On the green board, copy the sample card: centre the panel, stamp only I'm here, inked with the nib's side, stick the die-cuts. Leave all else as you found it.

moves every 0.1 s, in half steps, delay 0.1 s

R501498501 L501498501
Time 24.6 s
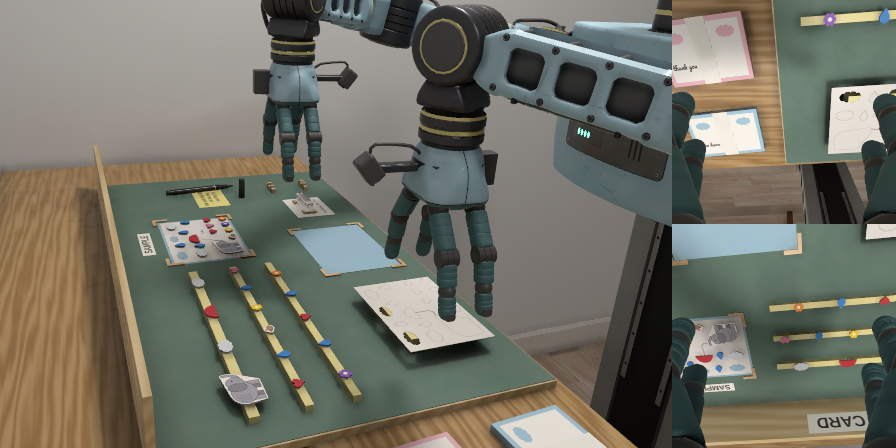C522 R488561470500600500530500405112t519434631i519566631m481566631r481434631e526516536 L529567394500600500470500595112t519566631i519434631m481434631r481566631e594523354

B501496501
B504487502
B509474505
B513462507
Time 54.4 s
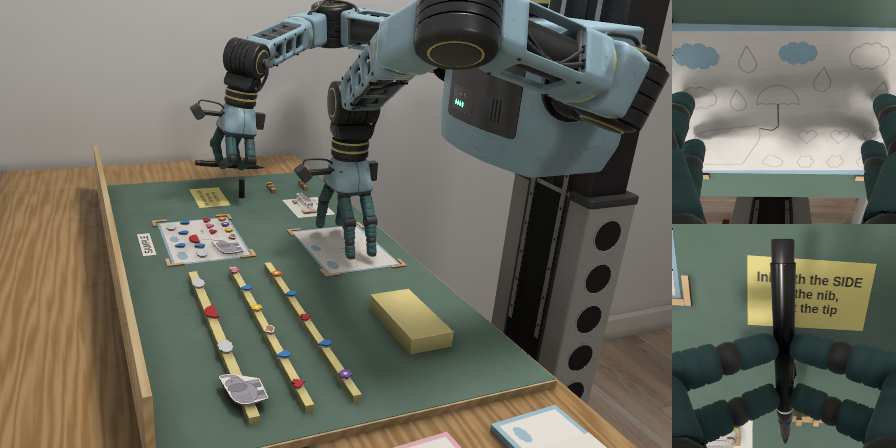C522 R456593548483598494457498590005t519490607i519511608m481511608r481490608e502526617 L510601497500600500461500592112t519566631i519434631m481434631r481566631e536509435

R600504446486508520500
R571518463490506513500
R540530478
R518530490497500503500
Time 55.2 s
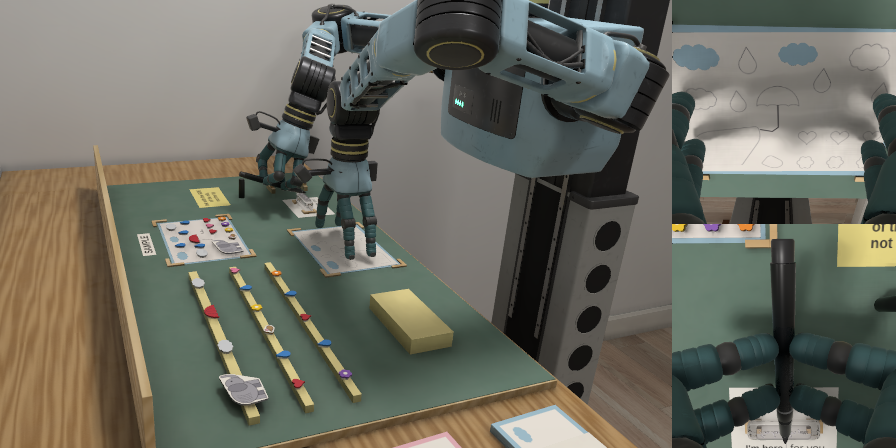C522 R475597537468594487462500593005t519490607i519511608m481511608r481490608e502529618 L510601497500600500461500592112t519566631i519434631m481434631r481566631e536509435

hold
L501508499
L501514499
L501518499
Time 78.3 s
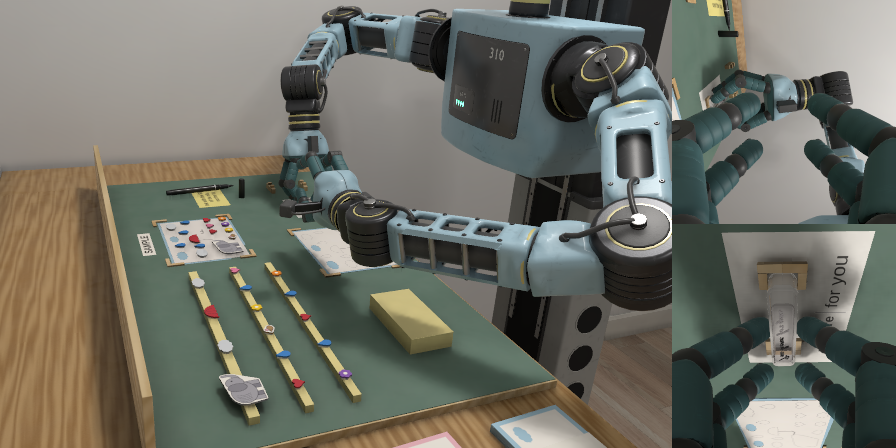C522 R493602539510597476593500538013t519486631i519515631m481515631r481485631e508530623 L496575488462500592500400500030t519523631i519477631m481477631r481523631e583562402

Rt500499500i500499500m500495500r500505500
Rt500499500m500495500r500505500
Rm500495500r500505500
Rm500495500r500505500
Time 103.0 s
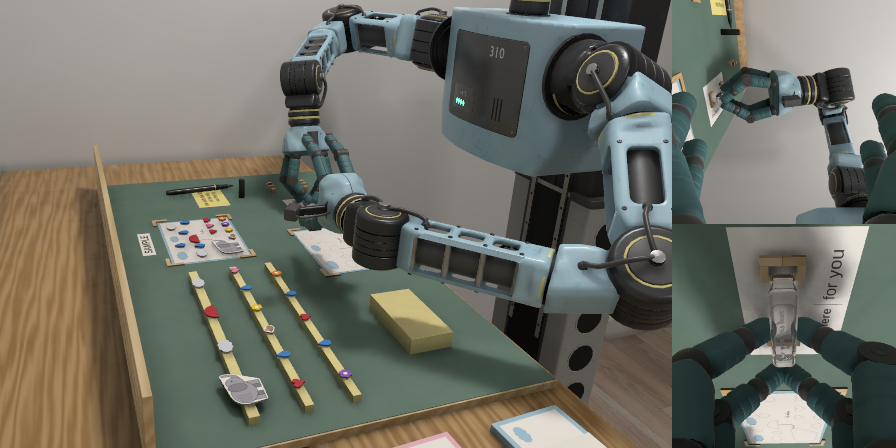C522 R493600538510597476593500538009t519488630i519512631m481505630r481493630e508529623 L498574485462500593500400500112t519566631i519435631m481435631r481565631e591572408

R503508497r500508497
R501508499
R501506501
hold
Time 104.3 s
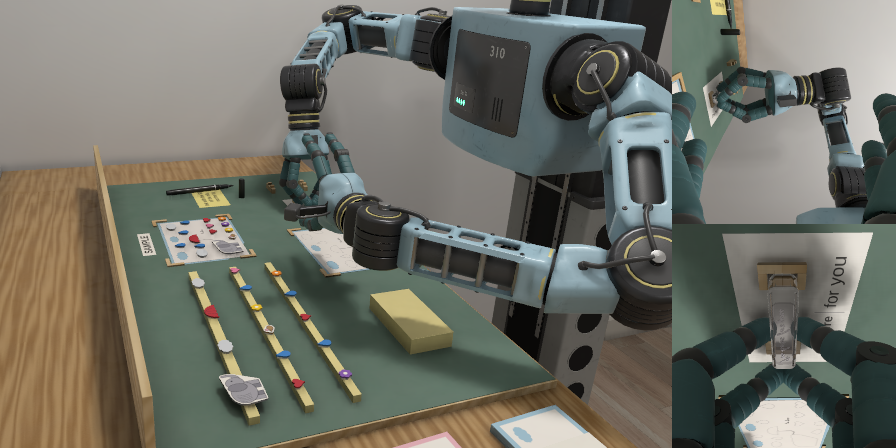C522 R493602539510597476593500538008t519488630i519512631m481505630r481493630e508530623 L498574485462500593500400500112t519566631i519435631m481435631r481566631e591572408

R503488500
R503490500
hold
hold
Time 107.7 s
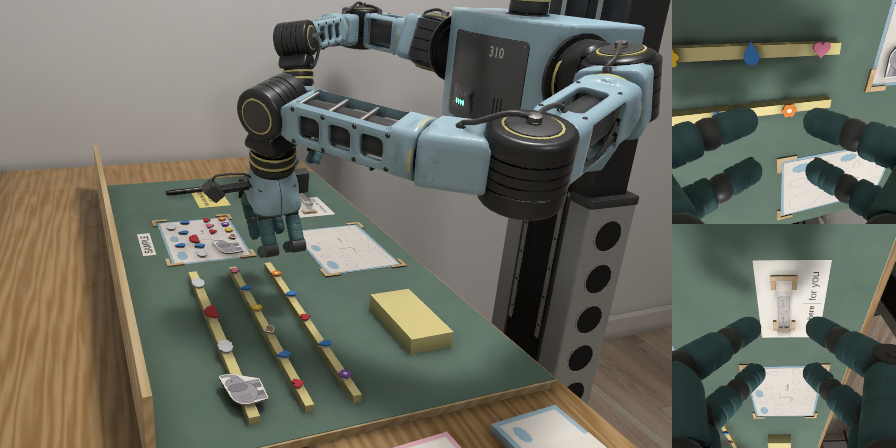C522 R488582549510597476593500538028t519478631i519522631m481522631r481478631e518529631 L482592456499598521462481590022t519517609i519479610m481480609r481520610e551541411

R492478523 L493546485t500497498i500503498m500502498r500497498
L498546493t500499500i500501500m500501500r500499500
R501496501 L503534497497502500500i500501500m500501500r500499500
hold
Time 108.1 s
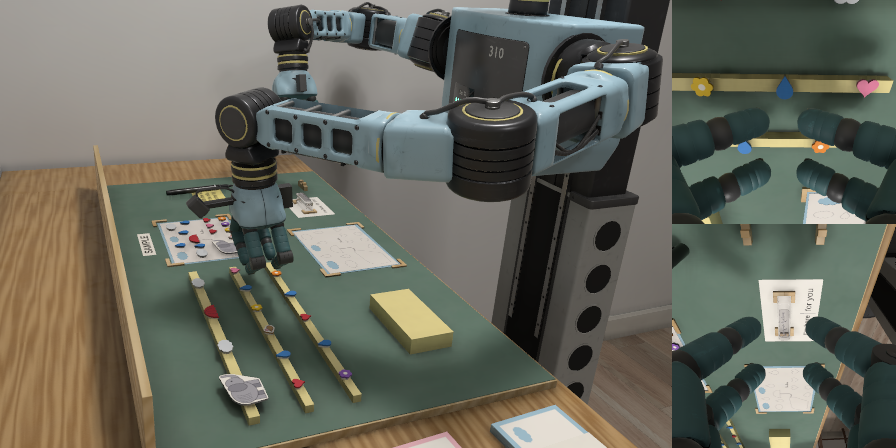C522 R486577555510597476593500538028t519478631i519522631m481522631r481478631e522529632 L480599452507600503462500592014t519515608i519484609m481484608r481516609e545541417

hold
hold
hold
L503508500
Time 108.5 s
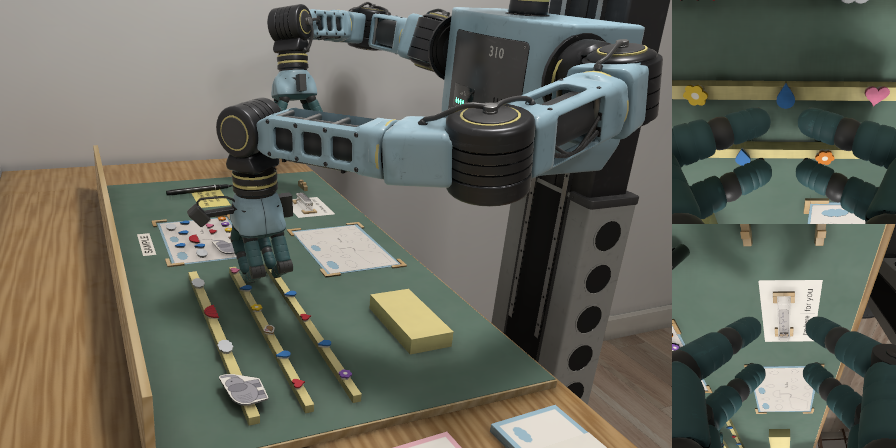C522 R486577555510597476593500538028t519478631i519522631m481522631r481478631e522529632 L480601452506600502462500593014t519515609i519485609m481485609r481515609e545542417

L503516500
L504522501
L503522500
hold
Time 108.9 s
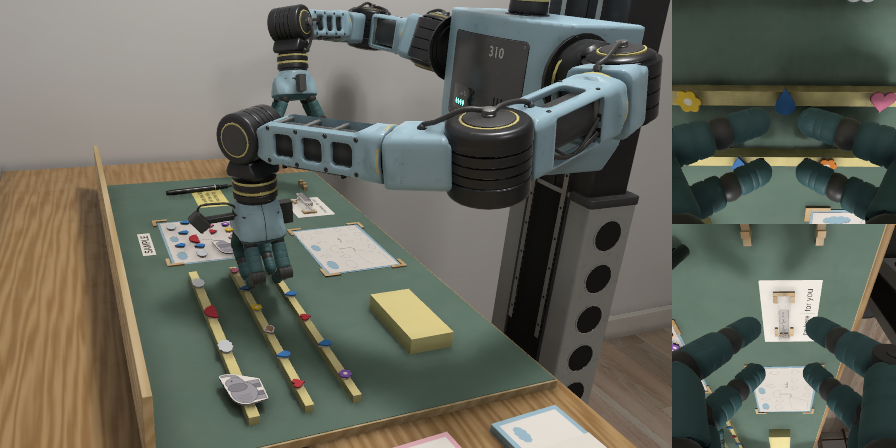C522 R486577555510597476593500538028t519478631i519522631m481522631r481478631e522529632 L480604453507600502462500593014t519515609i519485609m481485609r481515609e545542417

L503506500
hold
L503500500
hold
Lt500495500i500505500m500505500r500495500
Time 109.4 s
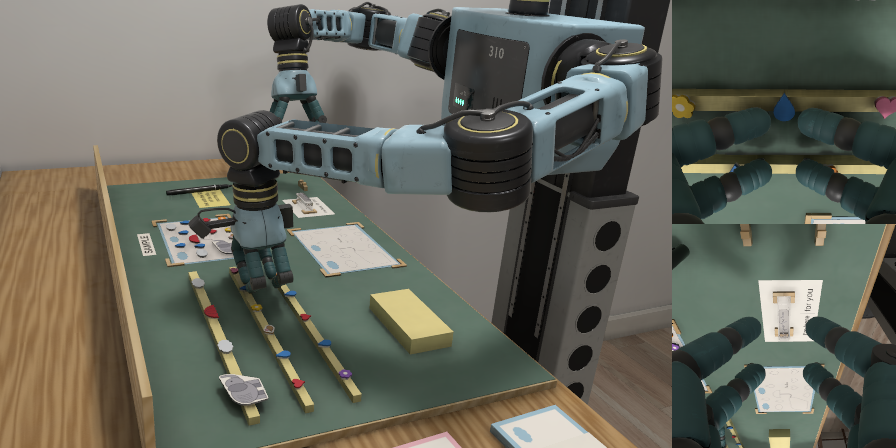C522 R486577555510597476593500538028t519478631i519522631m481522631r481478631e522529632 L480605453506600502462500593014t519515609i519485609m481485609r481515609e545543417

hold
Lt500495500i500505500m500505500r500495500
Lt500495500i500505500m500505500r500495500
Lt500495500i500505500m500505500r500495500
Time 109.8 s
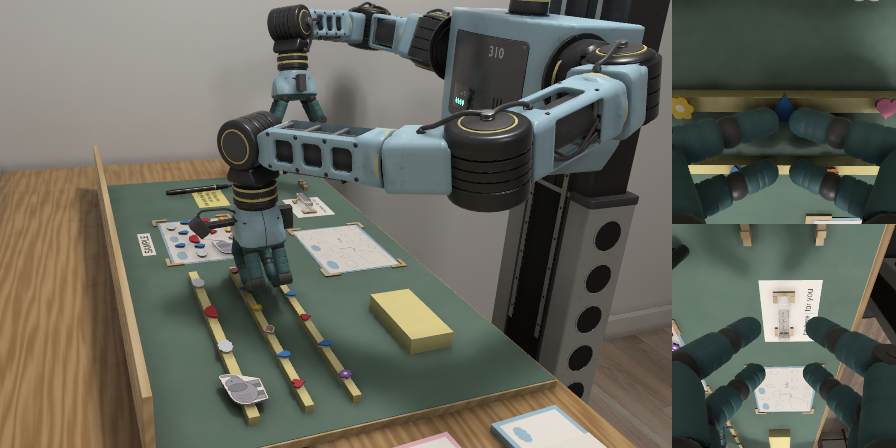C522 R486577555510597476593500538028t519478631i519522631m481522631r481478631e522529632 L480605453506600502462500593005t519510609i519489609m481489609r481511609e545543417

Lt500500499i500501500m500505500r500495500
Lt500499499i500501499m500501500r500499500
Lt500498498i500504497m500501498r500498498
L503498500t500497498
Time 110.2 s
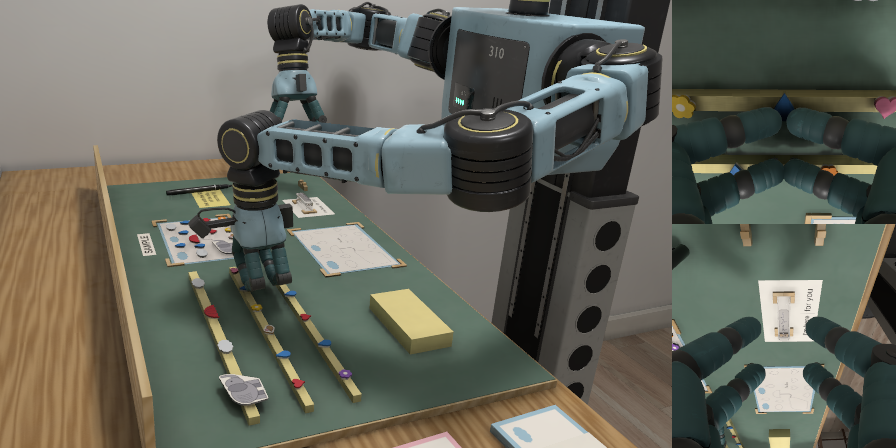C522 R486577555510597476593500538028t519478631i519522631m481522631r481478631e522529632 L480605453506600502462500593002t519509609i519491609m481493609r481507609e545543417

L504484504m500502498
L509470517
L521462550
L536464587
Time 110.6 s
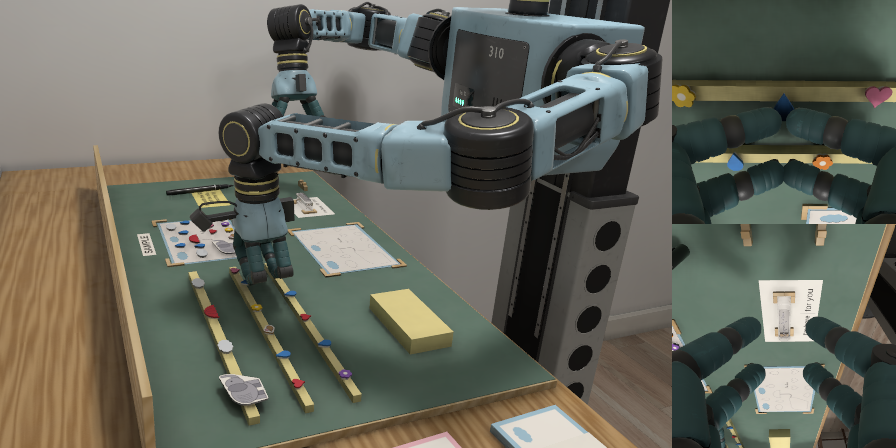C522 R486577555510597476593499538028t519478631i519522631m481522631r481478631e522529632 L481602454506600502462500593002t519509609i519491609m481493608r481507608e545542417

L547474616
L553484630
L555492634501498499500
L557498634
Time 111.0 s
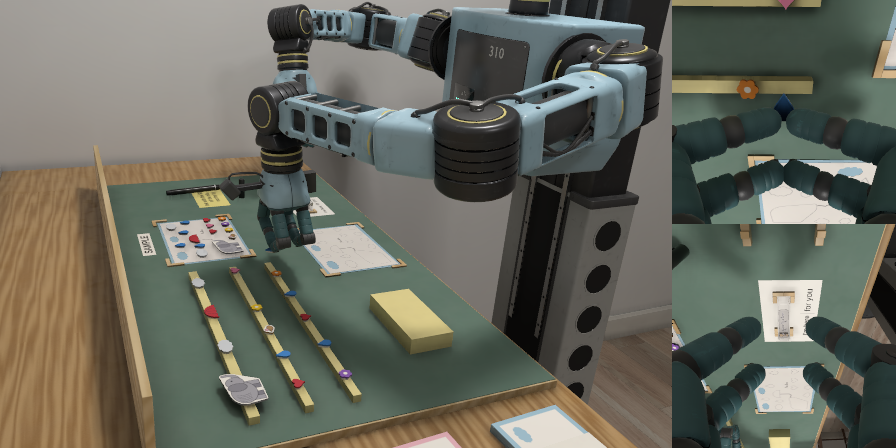C522 R486577555510597476593500538028t519478631i519522631m481522631r481478631e522529632 L488598474506600502462500593002t519509609i519491609m481493608r481507608e542542420

L557500634
L556504633501498501500
L554516629
L550530619
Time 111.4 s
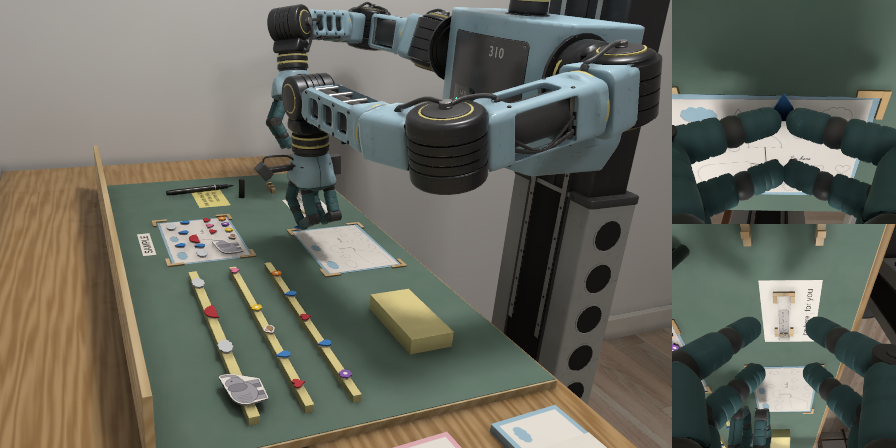C522 R486577555510597476593500538028t519478631i519522631m481522631r481478631e522529632 L499599500506600502461500592002t519509609i519491609m481493608r481507608e535544434

L538538591
L526538560501500499500
L515526528
L507512510
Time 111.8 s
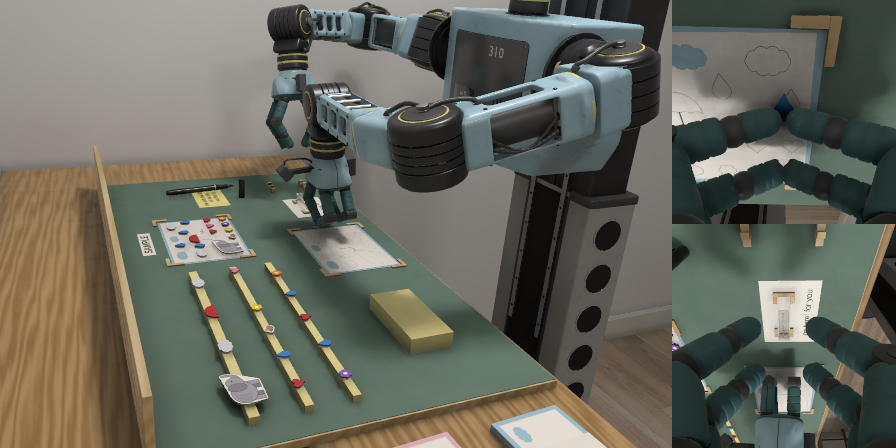C522 R486577555510597476593500538028t519478631i519522631m481522631r481478631e522529632 L504606513506600502461501592002t519509609i519491609m481493608r481507608e532548443

hold
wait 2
L501504499
L501508499
L501510499500498500500
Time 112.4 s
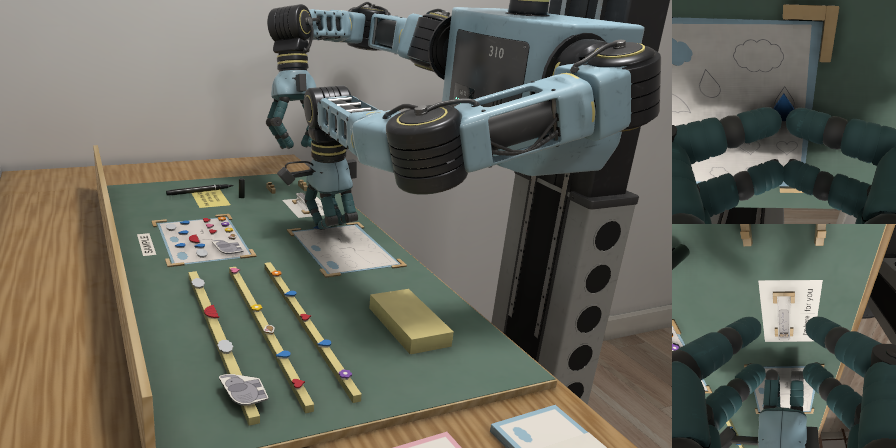C522 R486577555510597476593500538028t519478631i519522631m481522631r481478631e522529632 L504606514506600503461500592002t519509609i519491609m481493608r481507608e533548443

L503508500
hold
L503502500
hold
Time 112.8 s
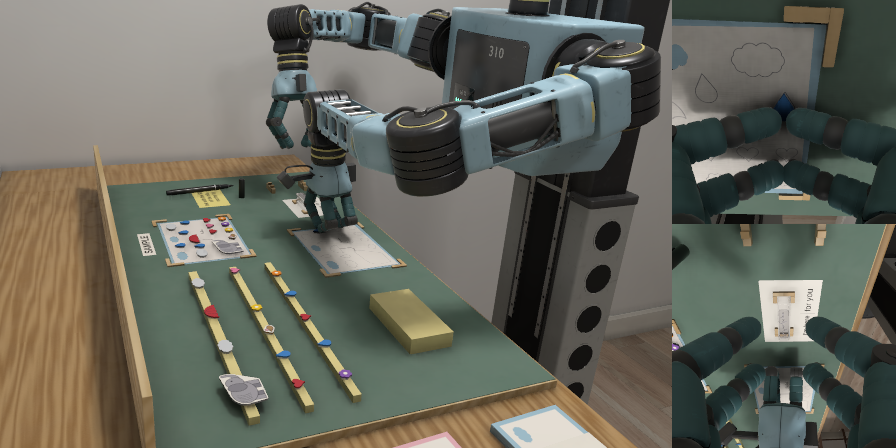C522 R486577555510597476593500538028t519478631i519522631m481522631r481478631e522529632 L504608514507600503460500592002t519509609i519491609m481493608r481507608e533549443

hold
L503500500t500499500i500502499m500501500
L503498500t500500501i500500501m500501500r500501500
L503492500t500502500i500498500m500498500r500502500
L501488501t500505500i500495500m500495500r500505500
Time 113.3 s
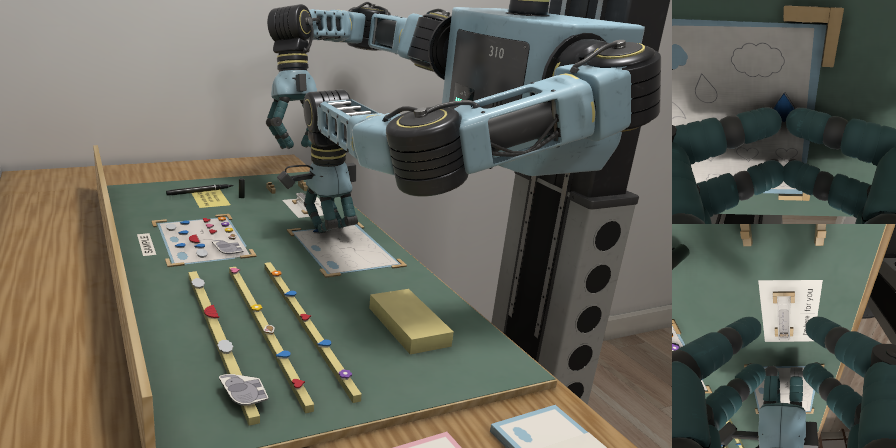C522 R486577555510597476593500538028t519478631i519522631m481522631r481478631e522529632 L504607514506600502460500592002t519509609i519490610m481493608r481507608e533549443

L497488509503500497500t500506500i500494500m500493500r500507500
L495494517503500494500
L495504514503500494500t500502500i500498500m500496501
L497512509m500497501
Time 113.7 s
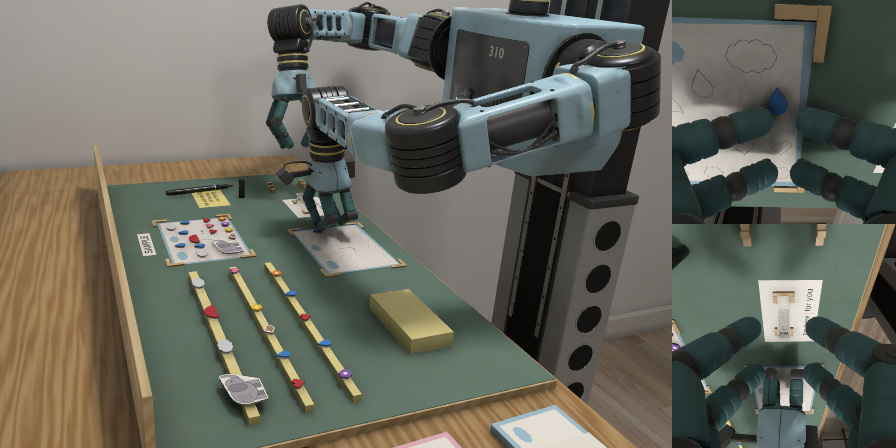C522 R486577555510597476593500538028t519478631i519522631m481522631r481478631e522529632 L503606516509600503460500592013t519515610i519485610m481487608r481513608e532548445

hold
Lr500501501
L501498499i500499501
L501490496
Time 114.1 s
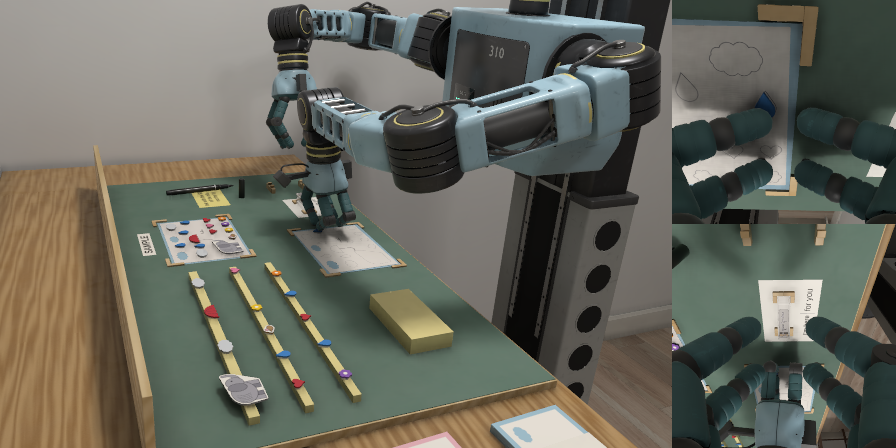C522 R486577555510597476593500538028t519478631i519522631m481522631r481478631e522529632 L503607516509599504460500592013t519515609i519486608m481485609r481515609e532549446

L501474484
L499462463
L495456421
L490458377500502500500
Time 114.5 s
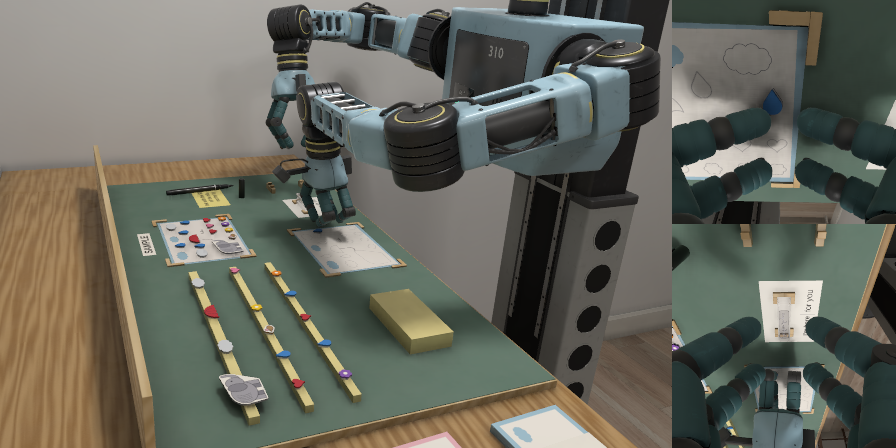C522 R486577555510597476593500538028t519478631i519522631m481522631r481478631e522529632 L502604514509599504460500592014t519515609i519485609m481485609r481515609e532547443

L486470349499502501500
L487484336499502501500
L486494332497502503500
L486498332497502503500
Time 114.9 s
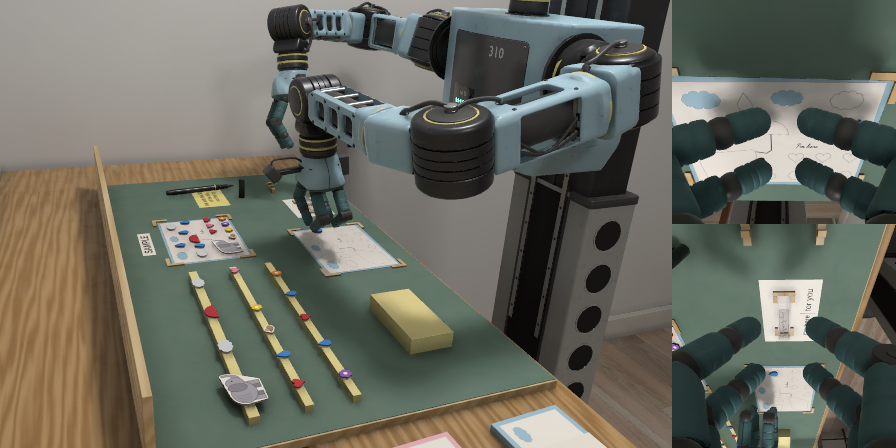C522 R486577555510597476593500538028t519478631i519522631m481522631r481478631e522529632 L500598491508600504461499592014t519515609i519485609m481485609r481515609e539544426

L486502332497502503500
L487508339
L491514367
L495518404
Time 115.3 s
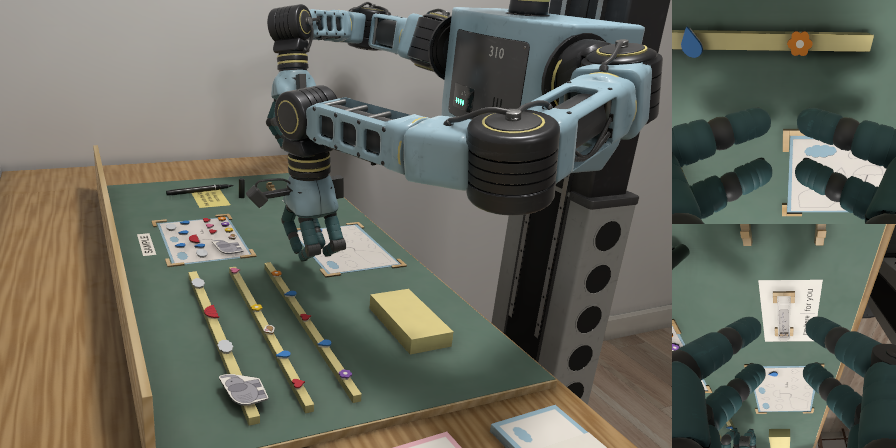C522 R486577555510597476593500538028t519478631i519522631m481522631r481478631e522529632 L497599463507600504462499592014t519515609i519485609m481485609r481515609e551542410

L499514446
hold
L501502493
hold
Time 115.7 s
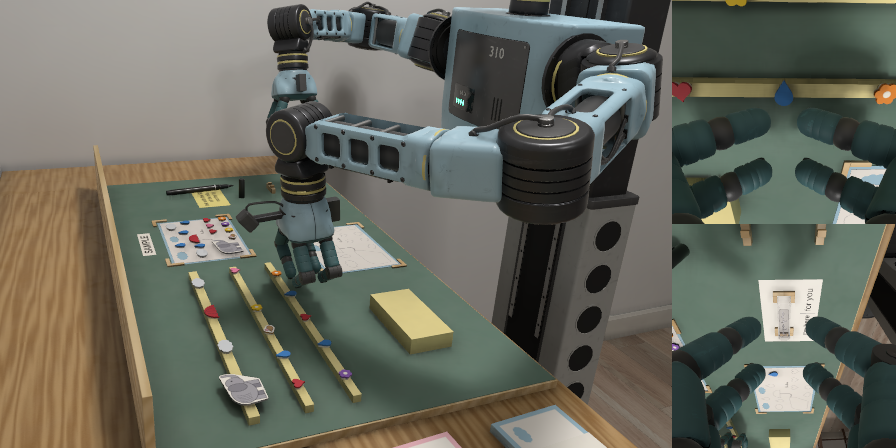C522 R486577555510597476593500538028t519478631i519522631m481522631r481478631e522529632 L496601450507600503462500593014t519515609i519485609m481485609r481515609e556542406

hold
L501508501
L501516501
L501522501
L501522499499502501500
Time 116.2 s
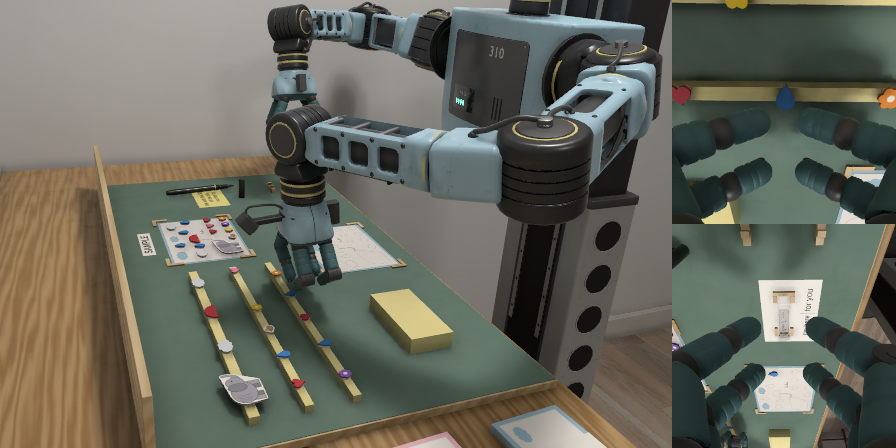C522 R486577555510597476593500538028t519478631i519522631m481522631r481478631e522529632 L496602450507600503462500593014t519515609i519485609m481485609r481515609e556542407

L501516499
hold
hold
hold
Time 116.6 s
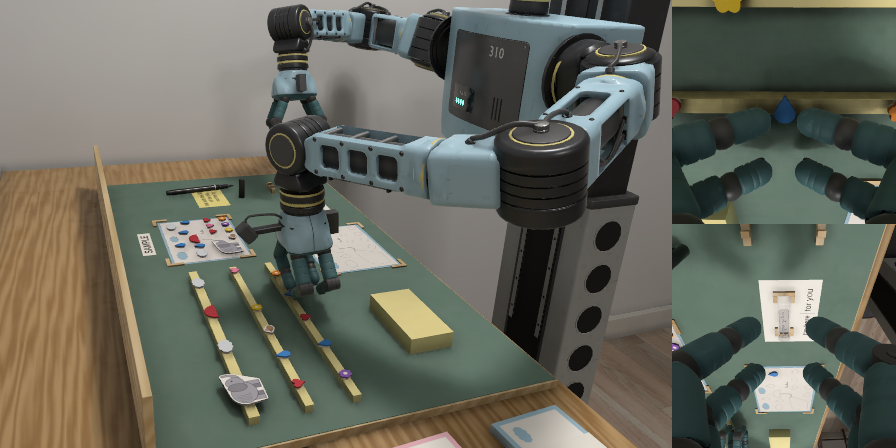C522 R486577555510597476593500538028t519478631i519522631m481522631r481478631e522529632 L496606450506600502463500593014t519515609i519485609m481485609r481515609e556543407

Lt500495500i500505500m500505500r500495500
hold
Lt500495500i500505500m500505500r500495500
Lt500495500i500505500m500505500r500495500
Lt500500499i500505500m500505500r500495500
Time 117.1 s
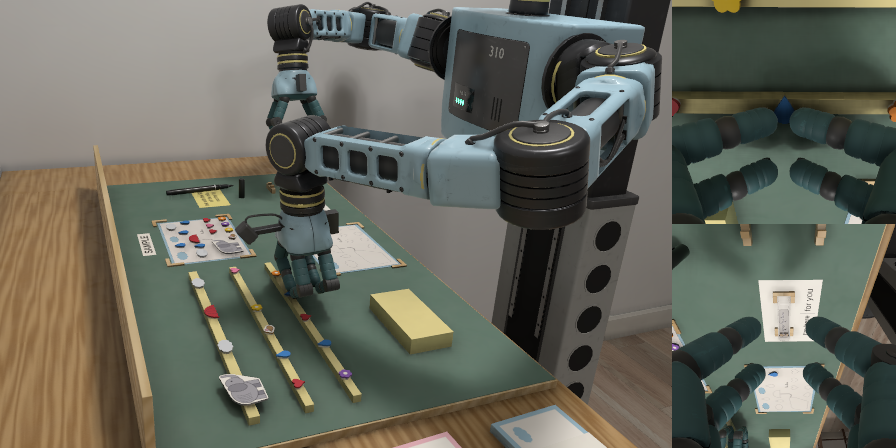C522 R486577555510597476593500538028t519478631i519522631m481522631r481478631e522529632 L496606450506600502463500593005t519510609i519489609m481489609r481511609e556543407

Lt500501500i500501500m500505500r500495500
Lt500499499i500501499m500501499r500499499
Lt500496498i500503497m500502497r500498497
L503498503i500503498
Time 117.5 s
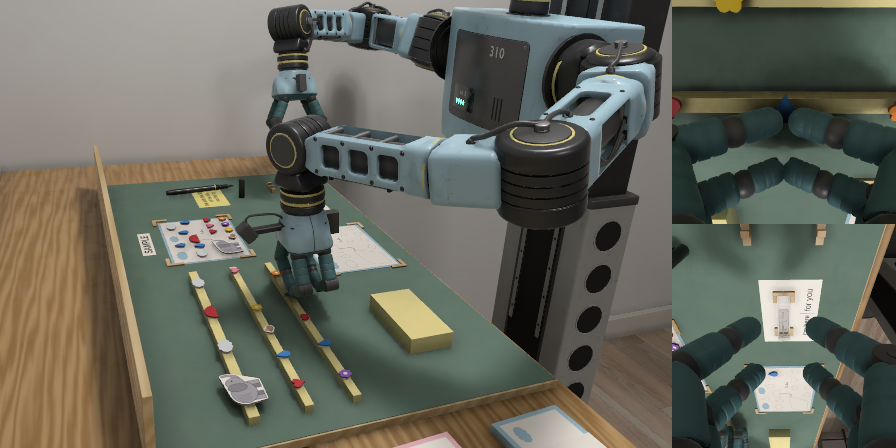C522 R486577555510597476593500538028t519478631i519522631m481522631r481478631e522529632 L496605450506600502463500593002t519510609i519491609m481493610r481507610e556543407

L504484507m500502498
L506470517
L513462553
L520464593t500498499i500504497
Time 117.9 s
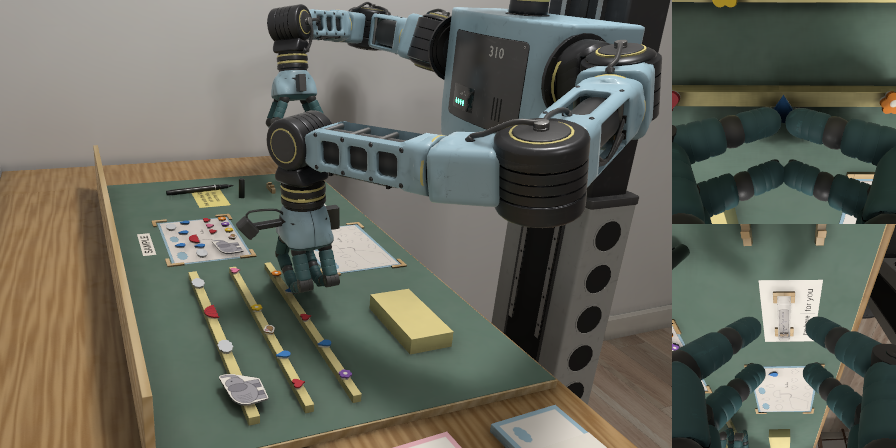C522 R486577555510597476593500538028t519478631i519522631m481522631r481478631e522529632 L496603451506600502463500593002t519509609i519490610m481493608r481507608e556543407

L525474625500498500500
L528484639
L529494644
L531500642503498500500
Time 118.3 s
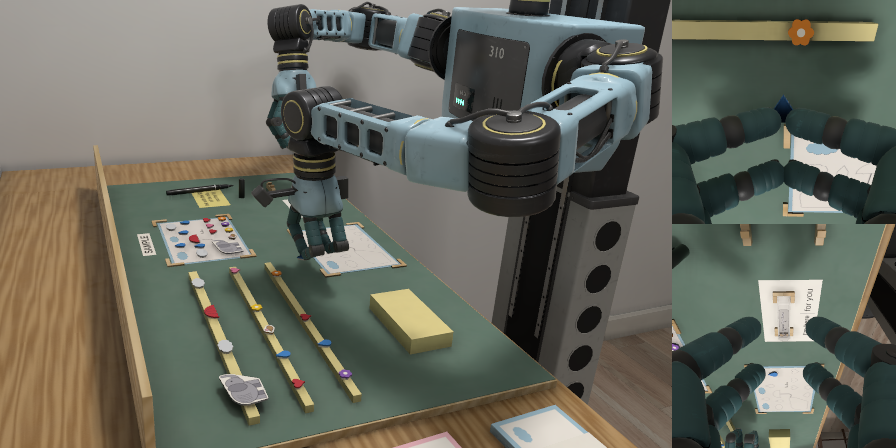C522 R486577555510597476593500538028t519478631i519522631m481522631r481478631e522529632 L499598470506600502462501593002t519509609i519490610m481493608r481507608e549542413

L531516636
L529530627503498500500
L521540597
L516538565
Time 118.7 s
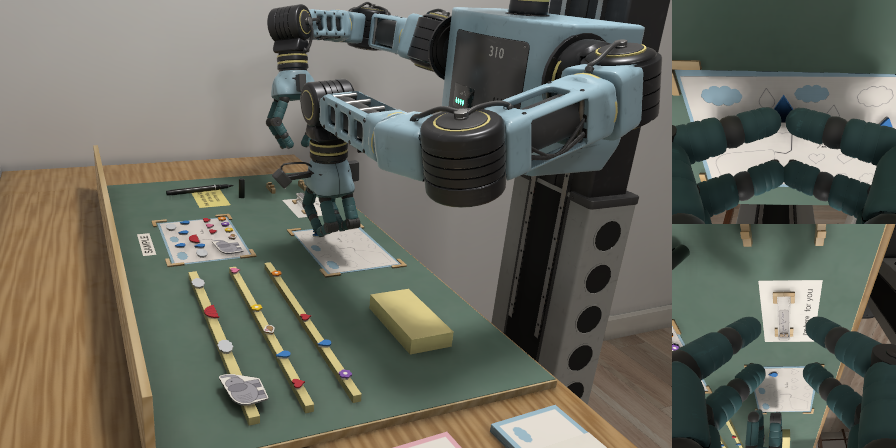C522 R486577555510597476593500538028t519478631i519522631m481522631r481478631e522529632 L504601494506600502461500592002t519509609i519490610m481493608r481507608e539546426

L508526532
hold
hold
hold
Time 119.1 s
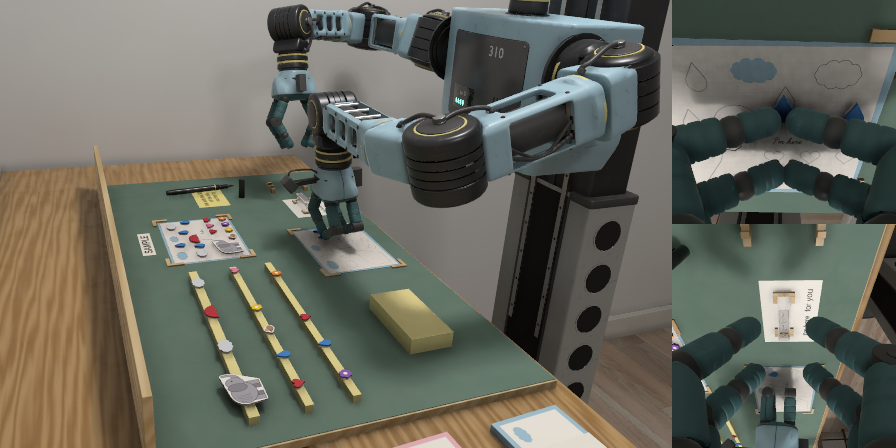C522 R486577555510597476593500538028t519478631i519522631m481522631r481478631e522529632 L506606503506600503461500592002t519509609i519490610m481493608r481507608e537549433

hold
L501504499
L500508500
L500510500
L500508500
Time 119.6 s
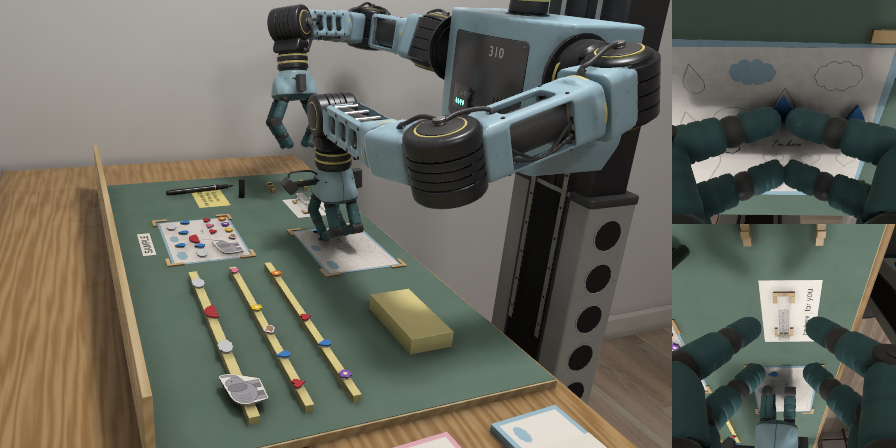C522 R486577555510597476593500538028t519478631i519522631m481522631r481478631e522529632 L506607503506600503461500592002t519509609i519490610m481493608r481507608e537549433

L501506499
hold
hold
L501500499t500499500i500502499m500501500r500499500
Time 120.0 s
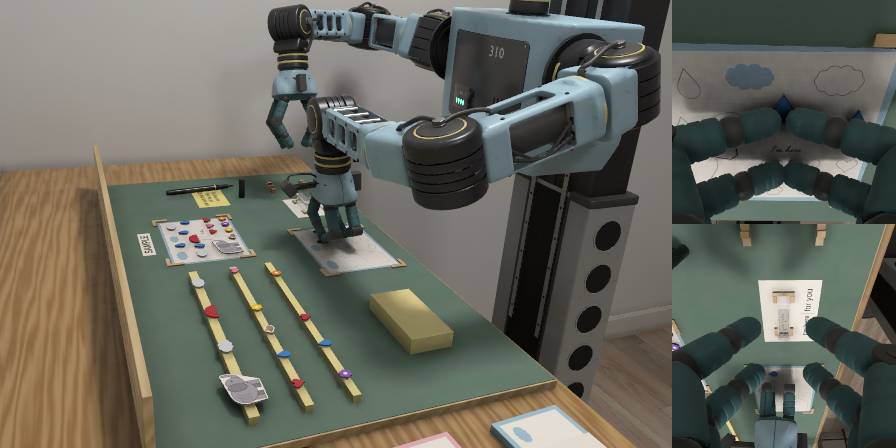C522 R486577555510597476593500538028t519478631i519522631m481522631r481478631e522529632 L505608503506600503461500592002t519509609i519490609m481493608r481507608e537549433

L501498499t500500501i500500501m500501500r500501500
L501494499t500502500i500498500m500498500r500502500
L503488497t500505500i500495500m500495500r500504500
L508488488501498496500t500506500i500495500m500493500r500506500
L514492480503498494500i500496500m500494501r500506501
L514504480503500494500m500495501
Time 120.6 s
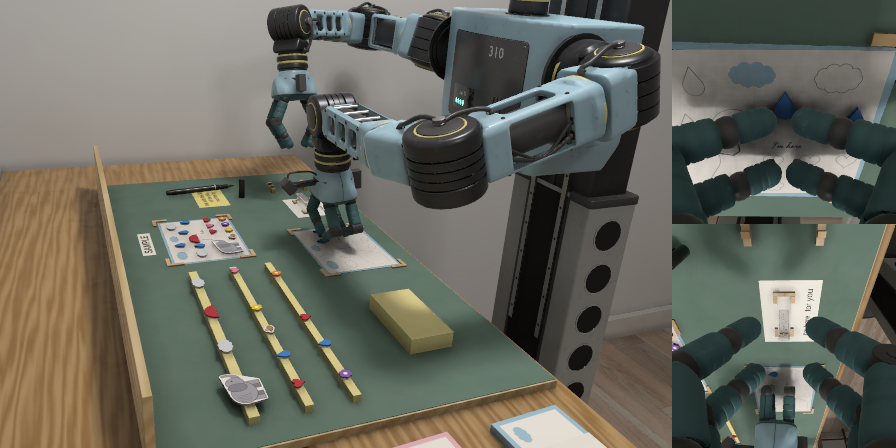C522 R486577555510597476593500538028t519478631i519522631m481522631r481478631e522529632 L506606502507600503460500592011t519514609i519486609m481489608r481511608e537549431

L510512487
L504512496
Lr500501500
L501500499
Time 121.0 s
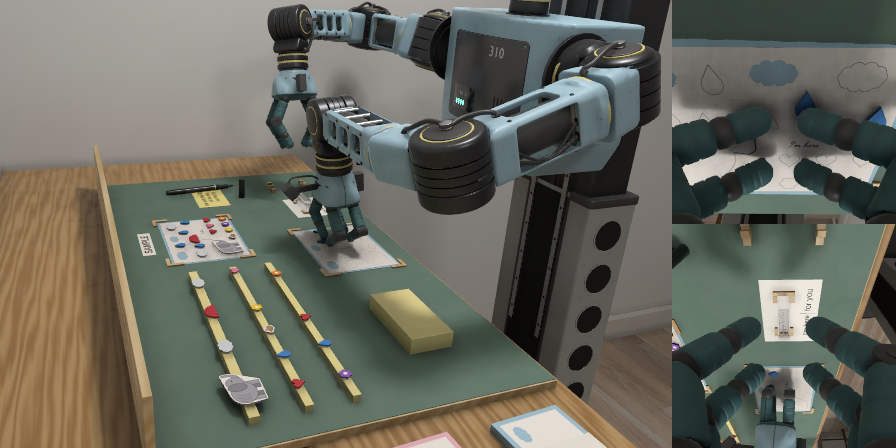C522 R486577555510597476593500538028t519478631i519522631m481522631r481478631e522529632 L507607500509600504461499592013t519515609i519485609m481485609r481514609e538549430

L503490494t500501501
L502476483
L502462463
L504456421
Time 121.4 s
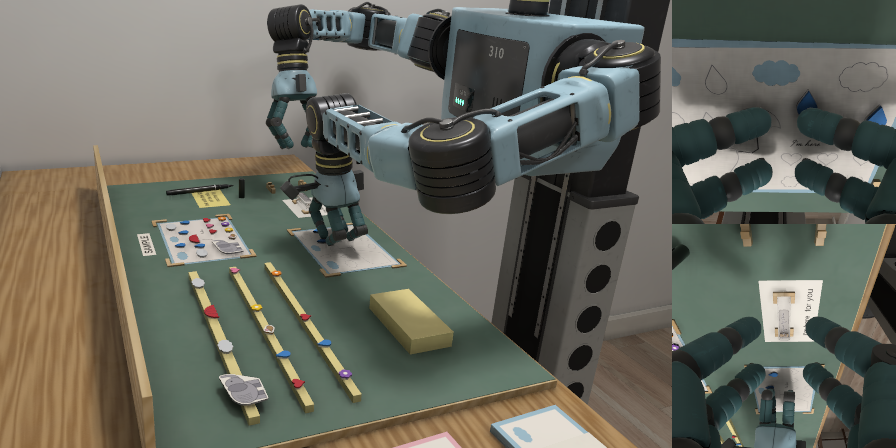C522 R486577555510597476593499538028t519478631i519522631m481522631r481478631e522529632 L507606499509599504461500592014t519515609i519485609m481485609r481515609e538549429

L505456381
L504470350
L505484337499500501500
L505496334
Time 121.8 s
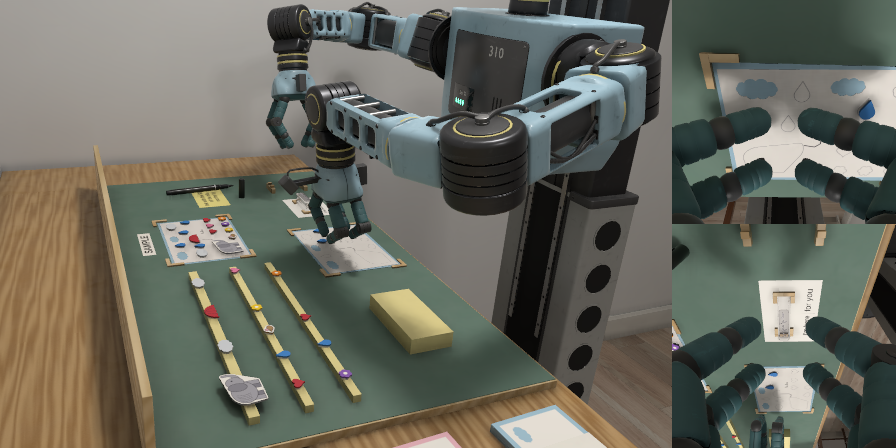C522 R486577555510597476593500538028t519478631i519522631m481522631r481478631e522529632 L507599482509600505461499592014t519515609i519485609m481485609r481515609e546544416

L507498333497502503500
L507500333
L505500332
L505504334496502502500
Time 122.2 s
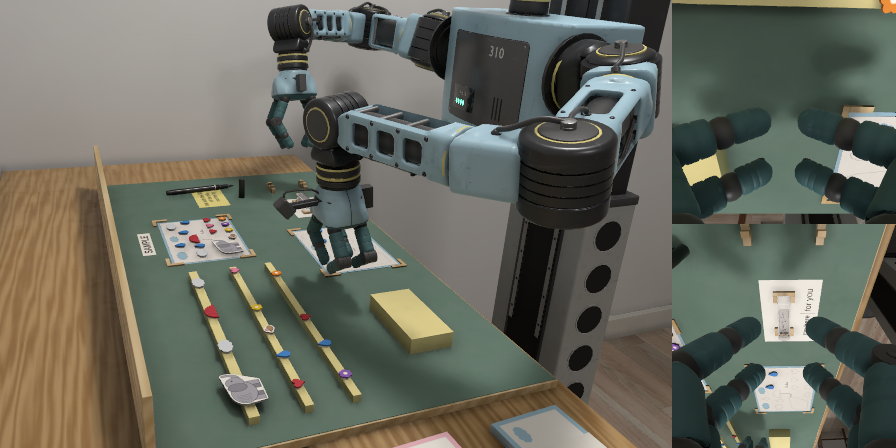C522 R486577555510597476593500538028t519478631i519522631m481522631r481478631e522529632 L508598453507600504461499592014t519515609i519485609m481485609r481515609e563541402

L506508340
L505514370
L504518405
L503514448
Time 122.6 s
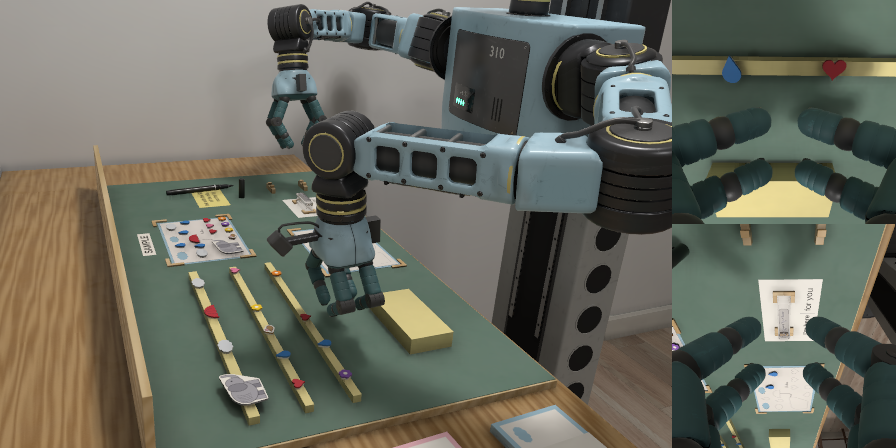C522 R486577555510597476593500538028t519478631i519522631m481522631r481478631e522529632 L508599426507600503462499592014t519515609i519485609m481485609r481515609e576539396

hold
L501502493
L501500499
hold
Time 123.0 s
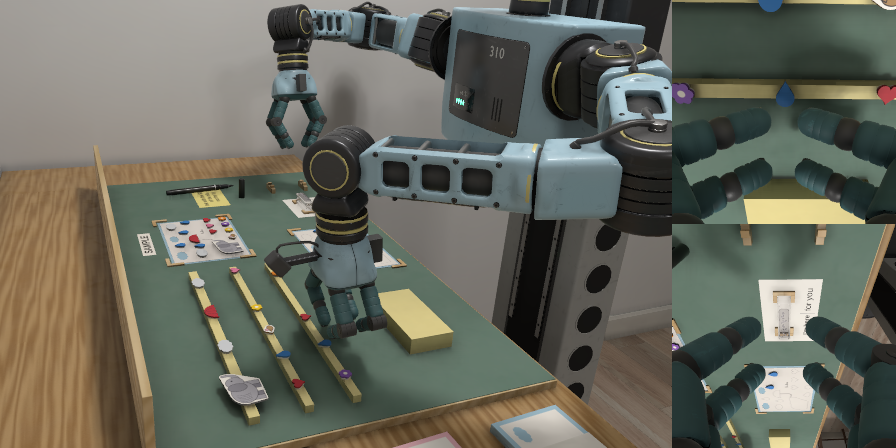C522 R486577555510597476593500538028t519478631i519522631m481522631r481478631e522529632 L509601419507600503462500593014t519515609i519485609m481485609r481515609e578539396

hold
hold
L501498501
L500498503
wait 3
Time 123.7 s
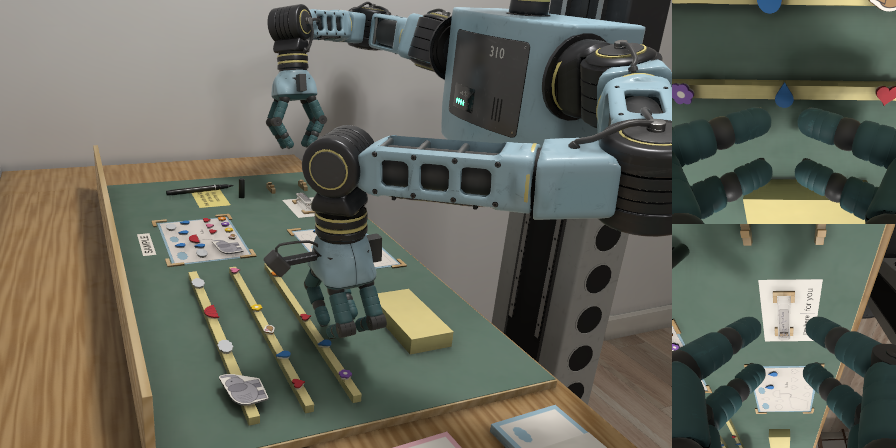C522 R486577555510597476593500538028t519478631i519522631m481522631r481478631e522529632 L508601419507600502462500593014t519515609i519485609m481485609r481515609e578539396

L503508500
L503516500
L503524500
L503524500
hold
